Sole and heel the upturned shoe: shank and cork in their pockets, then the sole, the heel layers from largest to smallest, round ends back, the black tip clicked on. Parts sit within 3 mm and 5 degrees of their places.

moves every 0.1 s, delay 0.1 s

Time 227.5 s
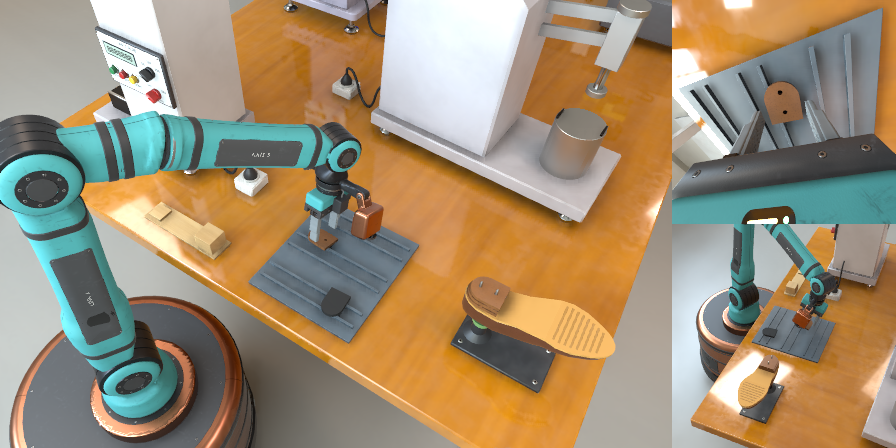C550 R494741448488598483562521576058

R497511497
R498507498
hold
R499501499
hold
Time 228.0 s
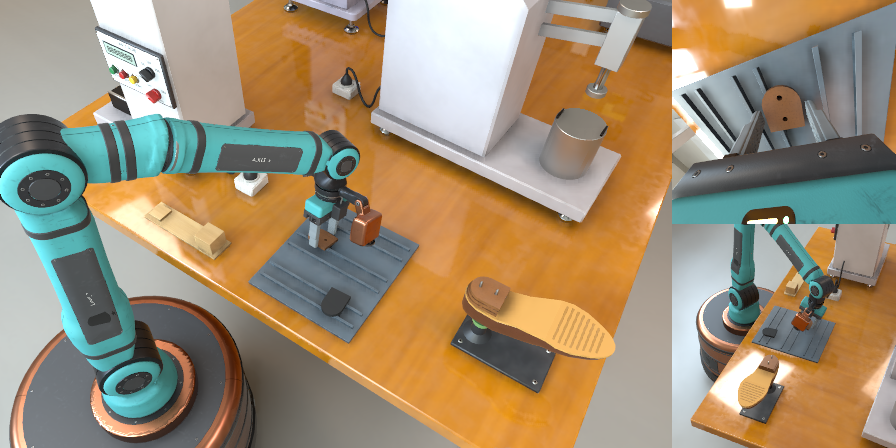C550 R493745447488598483562521576058

hold
R499499499500500500460
R499499499500500500460
R499499499500500500490
R499499499500500500490
R500496499500500499490
R506485495
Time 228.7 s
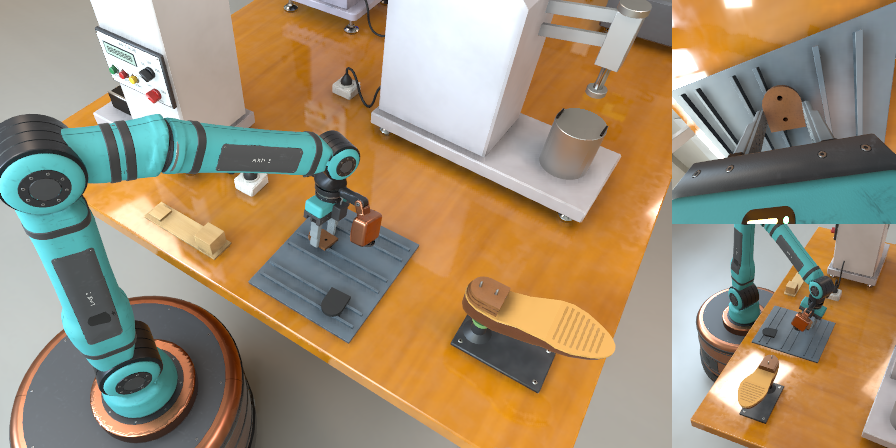C550 R493745447488598482562521576050

R514471489501499499500
R527458479502499499500
R540451470503499498500
R550451462503498498500
R556452458503498498500
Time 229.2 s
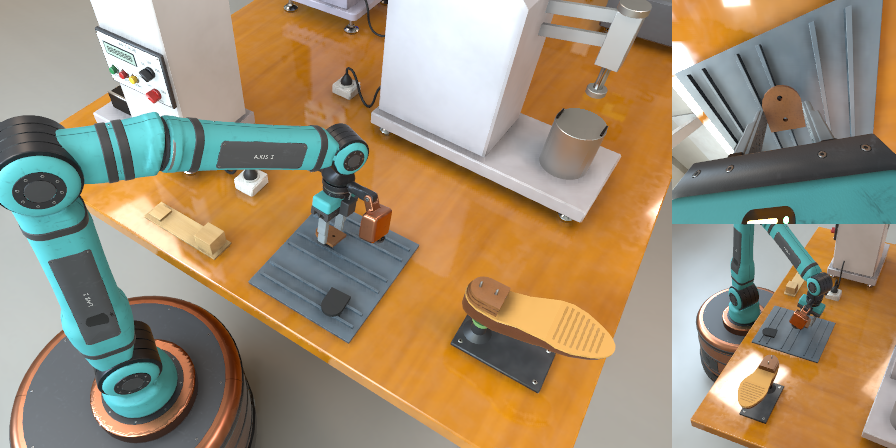C550 R500736442489598484562519576050

R559455456503498497500
R560458454503498497500
R562460453504498497500
R563463452504498497500
R564464452504498497500
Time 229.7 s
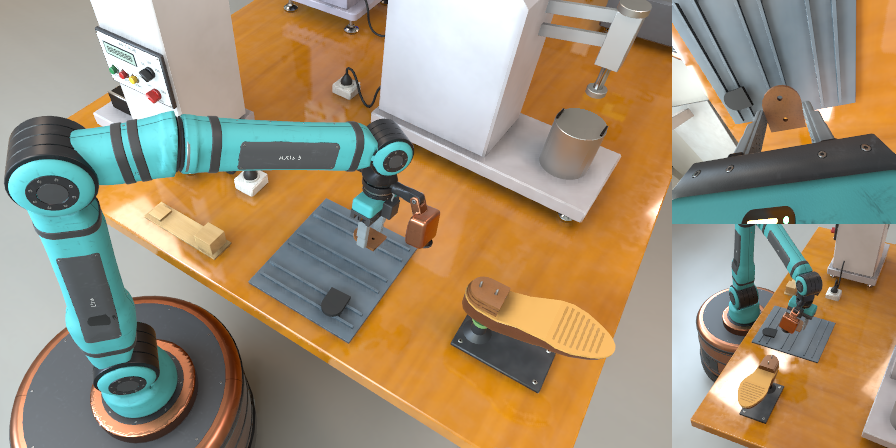C550 R522720427492599489560514579050

R564466451503498497500
R565468451503497497500
R566470451504497497500
R566473450504498497500
R566476450504498497500
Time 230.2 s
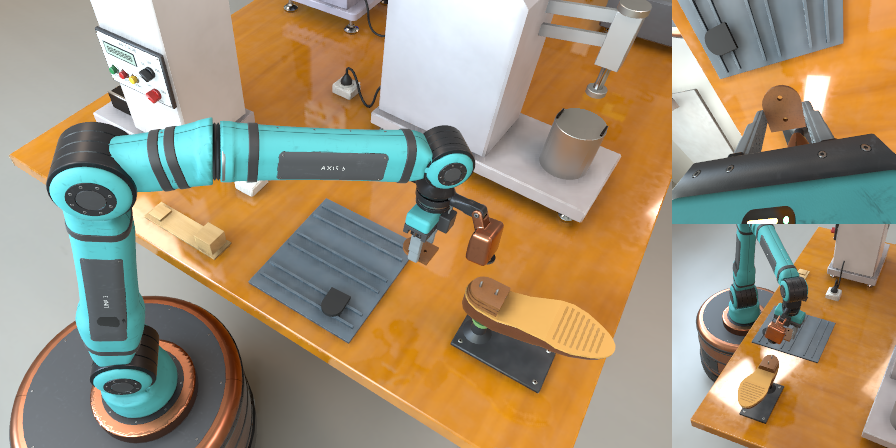C550 R546707409496600494558508581050

R565481450504498497500
R562488453504498497500
R549498463503498497500
R534506474
R518507485
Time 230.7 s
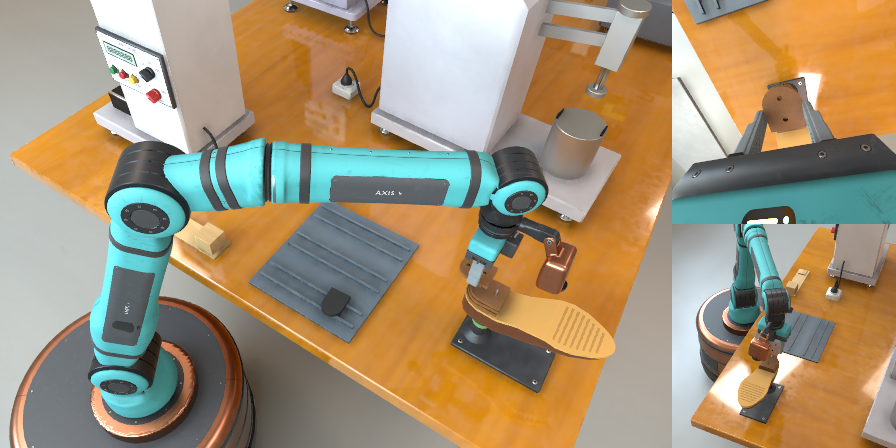C550 R570701391499600499556501583050

hold
hold
hold
hold
R499502500
R499506500
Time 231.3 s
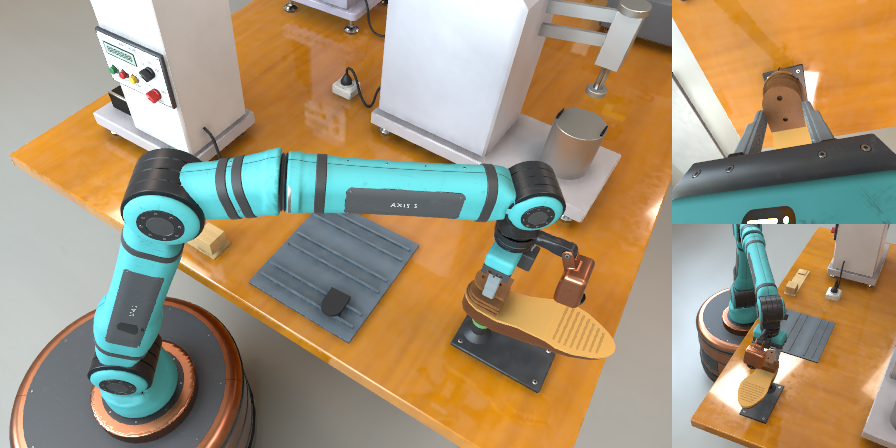C550 R574703388500600499555500583050

R499508500
R499509500
R499509499
R499509499
R499508499
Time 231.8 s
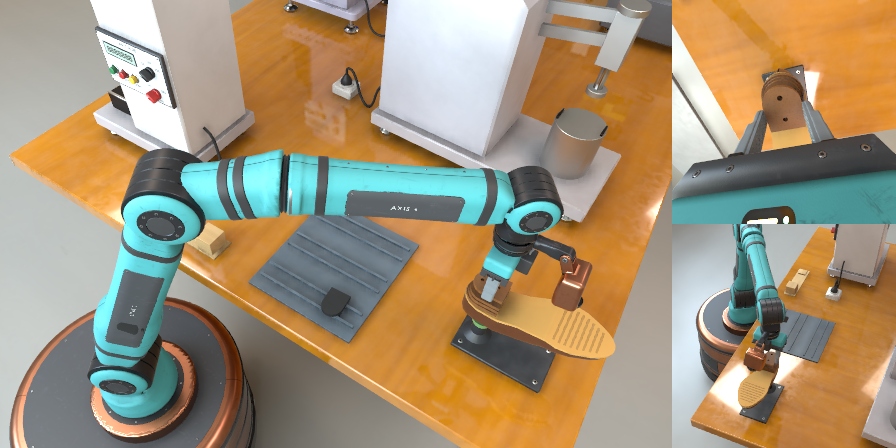C550 R574706388500600499555500583050

R499507500
hold
hold
hold
hold
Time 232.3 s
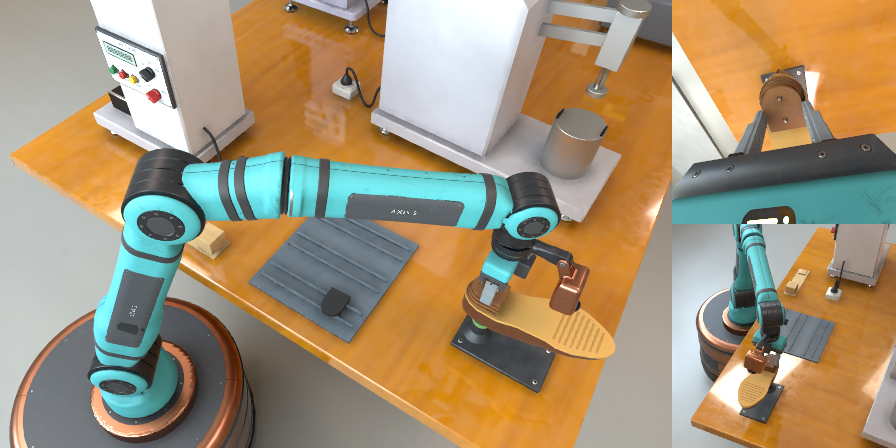C550 R575709388500600499555500583050

R499499499501500500513
hold
hold
hold
hold
hold
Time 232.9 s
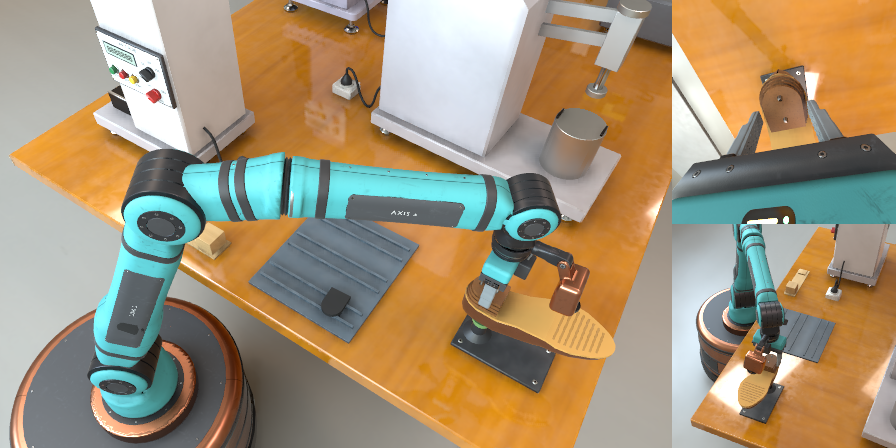C550 R575709388500600500555500583063

R486491502500492500503
R473485505500484500500
R452485509500471500500
R437492512500461499500
R426504513500454500500
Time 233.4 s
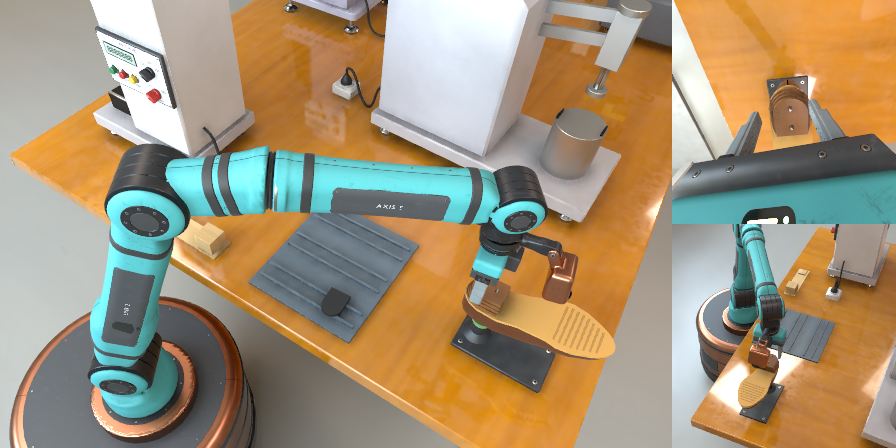C550 R567706389500600500541500591066

R421513514500451500500
R419520514500450500500
R419524515500449500500
R419528515500449500500
R420532515500450500500
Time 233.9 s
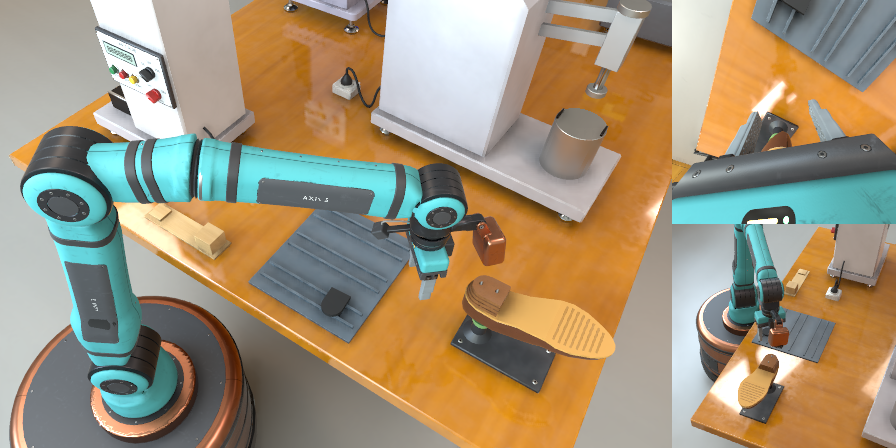C550 R538712395500600500478500598066

R421536514500451500500
R424541514500452501500
R429546513500456501500
R438549512500461501500
R454544508501472500500
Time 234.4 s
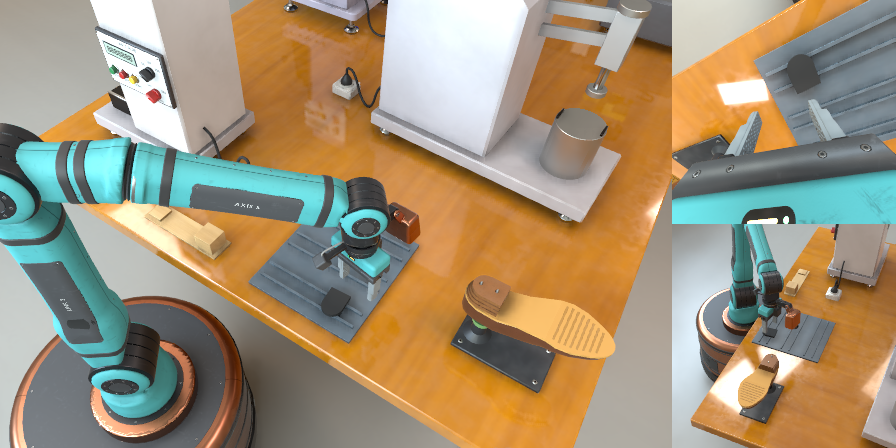C550 R513725400500600499429501570066

R470536505501482500500
R484523502
R493512501
hold
hold
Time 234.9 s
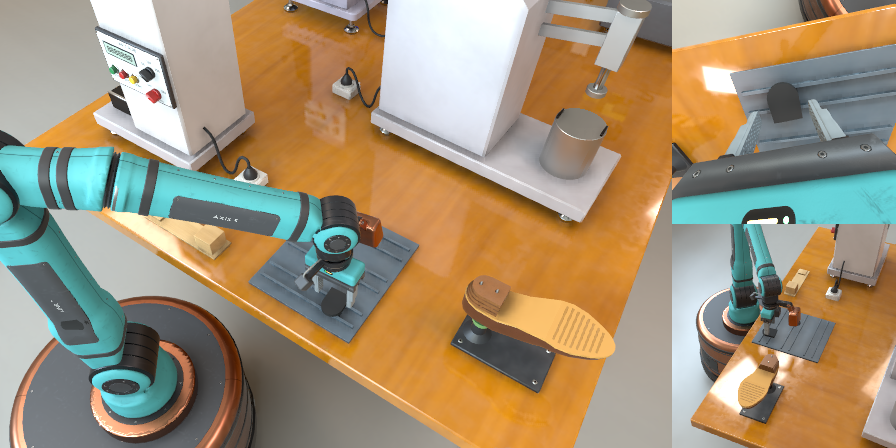C550 R501738402501600500413500550066

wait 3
R499506500
R499513500
R499518500
R499516500
R499512500
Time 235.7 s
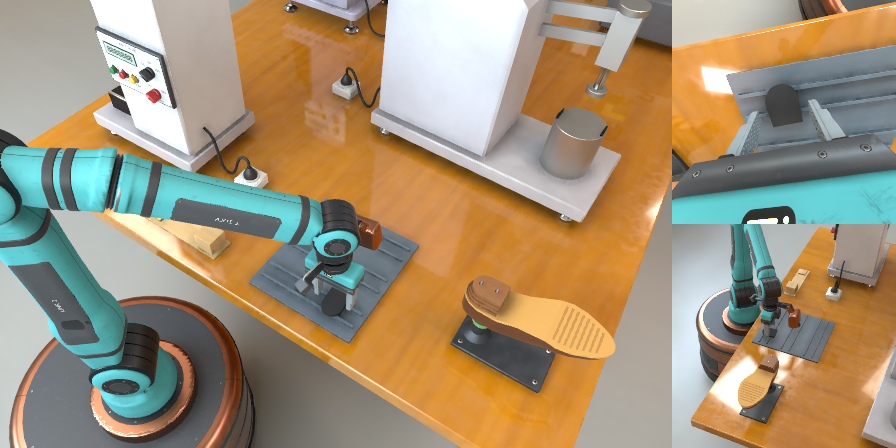C550 R501741403500600500413500550066

R499508500
hold
hold
hold
hold
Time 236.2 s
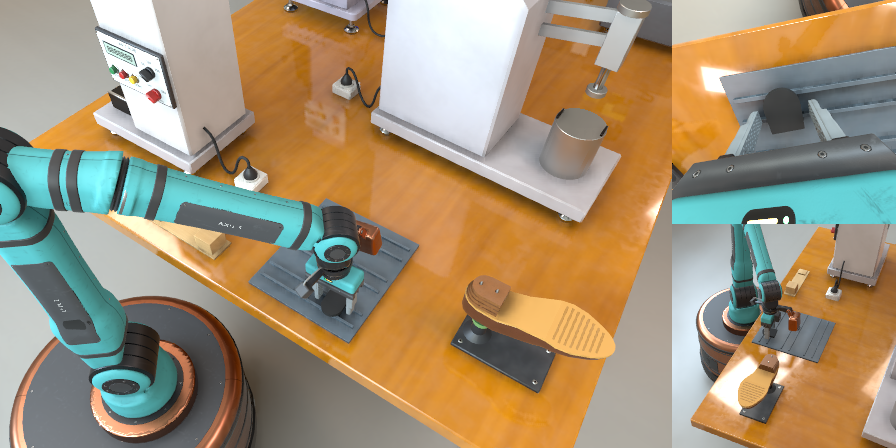C550 R501745403500600500413500550066

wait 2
R499499500500500500460
R499499500500500500460
R499499500500500500460
R499499499500500500490
R504491499500502500490
R511476497500507500490
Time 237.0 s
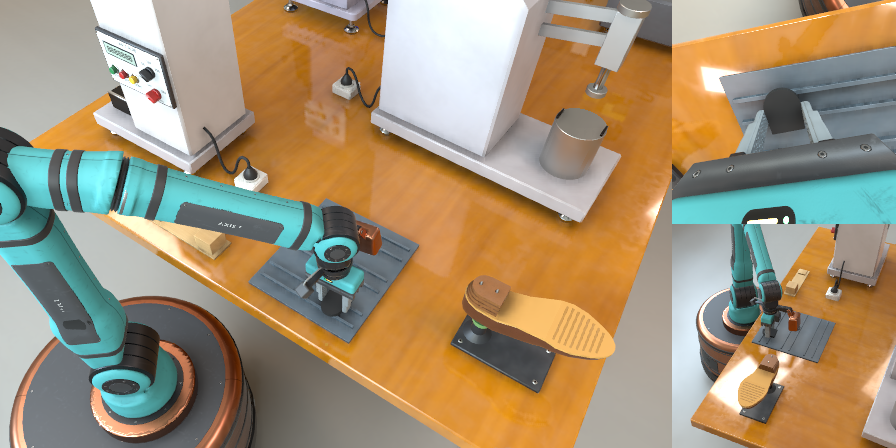C550 R501745403500600500413500550047

R525460495500516500500
R540448492500526500500
R554443489500535500500
R564443487500541500500
R570444486500545500500
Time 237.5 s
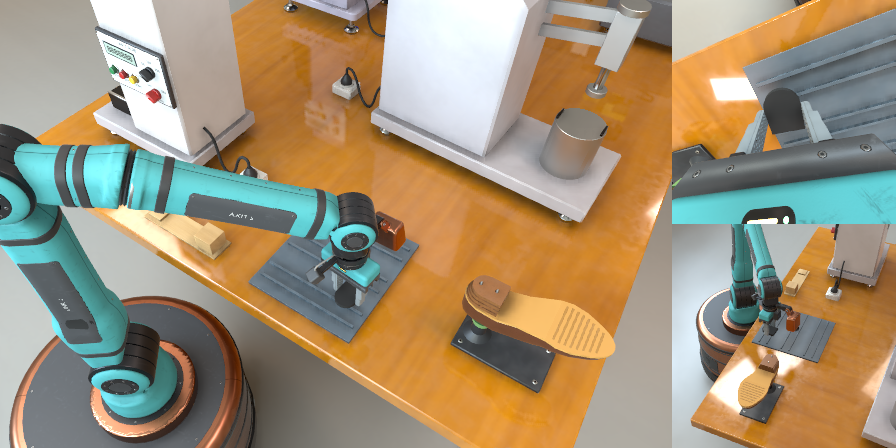C550 R510732401500600500426500567047

R573446485500547500500
R575449485499548500500
R577452485499549500500
R578456484499551499500
R580459484499552499500
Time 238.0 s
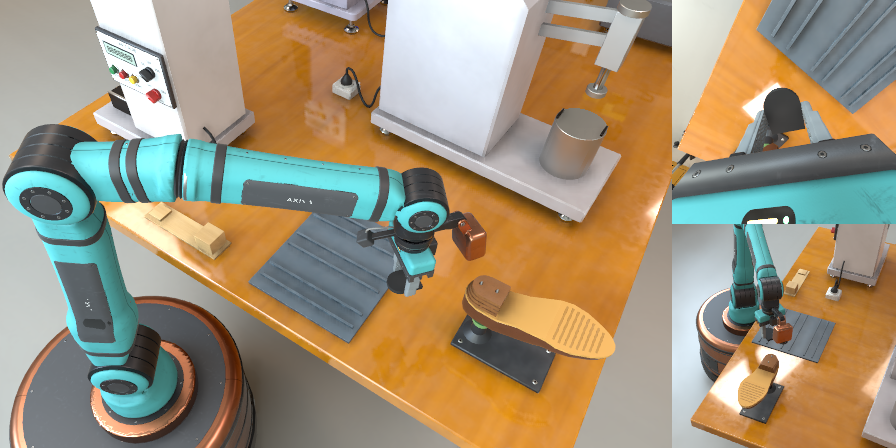C550 R537712395500600500476499597047

R580466484500552499500
R579475484500551499500
R568489486500544500500
R549502490500532500500
R529509494500519500500
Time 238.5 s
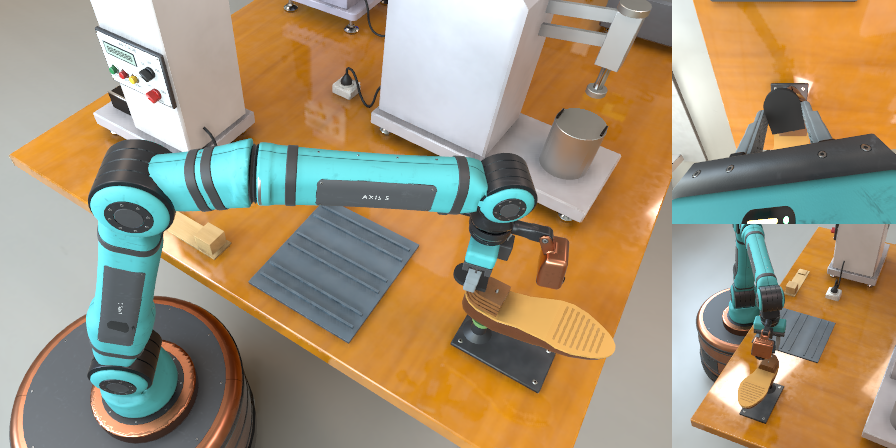C550 R567701389500600500541500591047

R514508497
hold
hold
hold
hold
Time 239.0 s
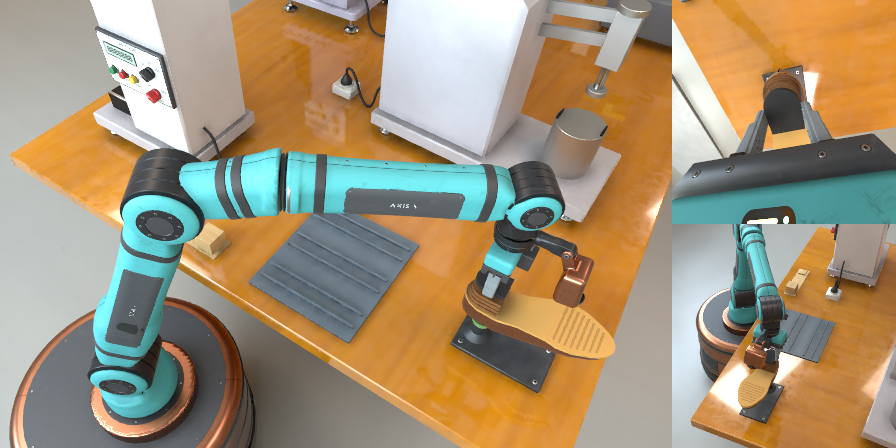C550 R574703388500600500555500583047

R498502500
R498506500
R498509500
R499510499
R499510499
R499510499
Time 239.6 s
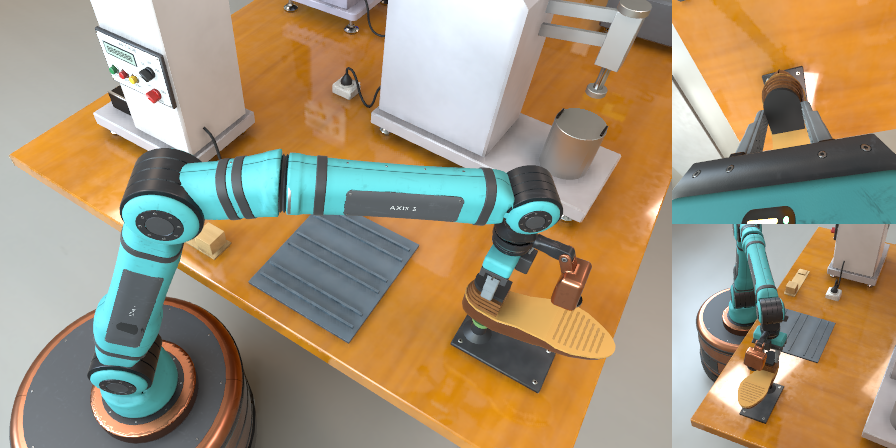C550 R574706388500600500555500583047

R499511499
R499512499
hold
hold
hold
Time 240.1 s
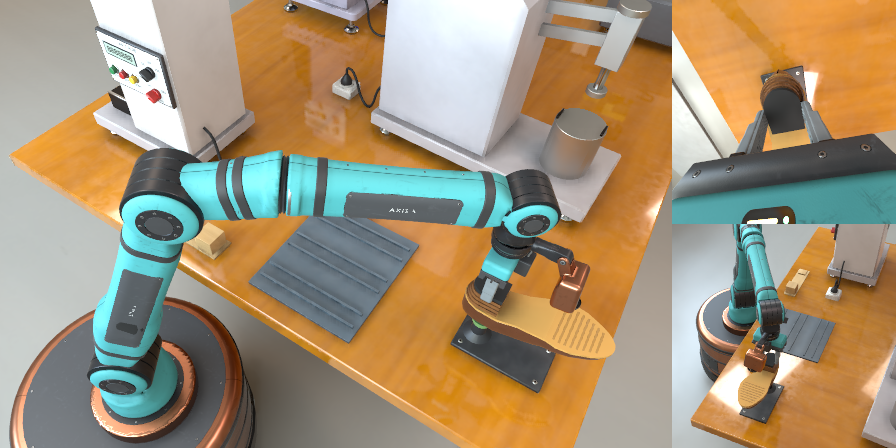C550 R574707388501600500555500583047

R498506500
R498502500
R498498500
R498495499
hold
hold
hold
R498498499500500500500
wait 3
R498498499500500500531
hold
hold
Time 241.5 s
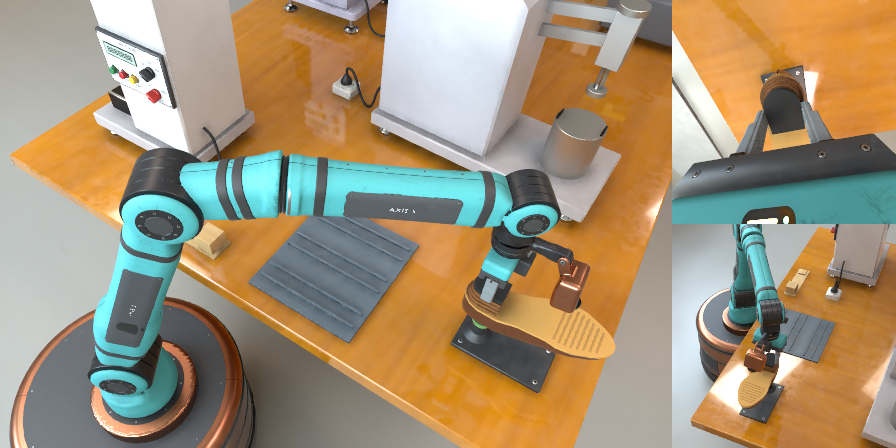C550 R574707388501600500555500583047

hold
R500498500
R499488500
R498474500
R493457500
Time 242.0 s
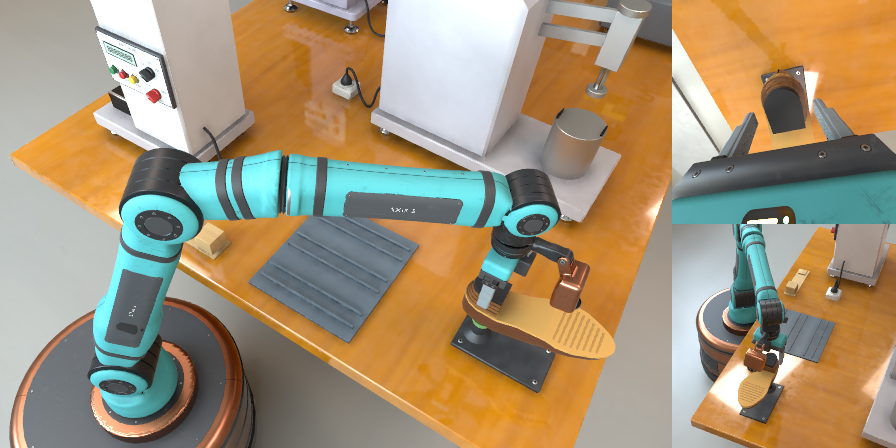C550 R574707388501600500555500583078

R488444499
R477440499
R467442499
R462453499
R463465500
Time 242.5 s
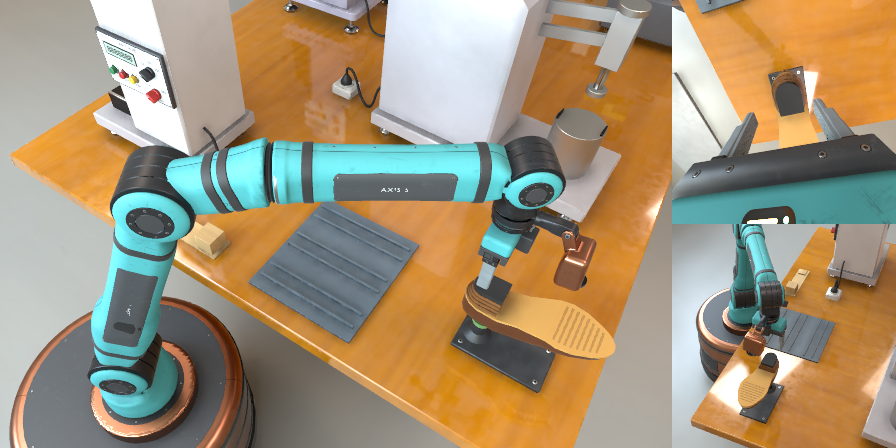C550 R570689388501600500555500583078

R472480500
hold
hold
hold
R498498499
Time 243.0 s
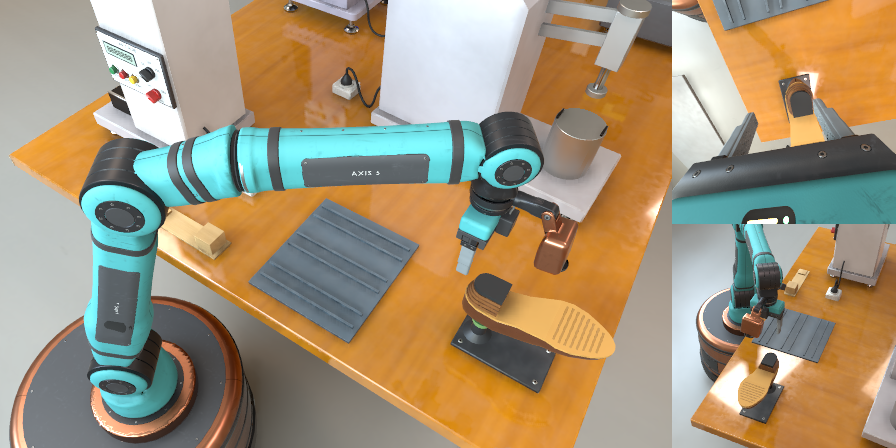C550 R560681388501600500555500583078

hold
hold
hold
hold
hold
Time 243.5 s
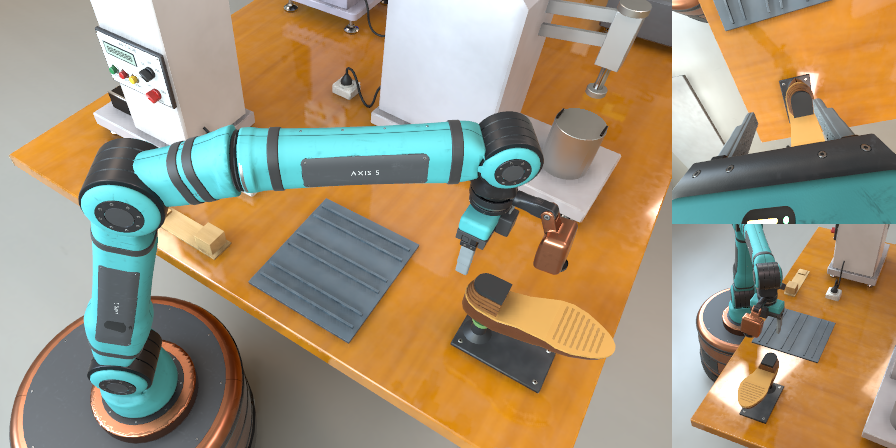C550 R560681388501600500555500583078

hold
hold
hold
hold
hold
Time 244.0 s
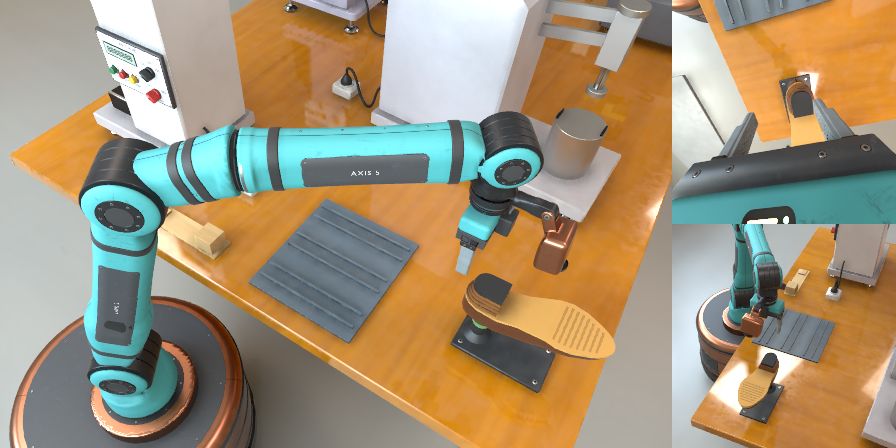C550 R560681388501600500555500583078

done
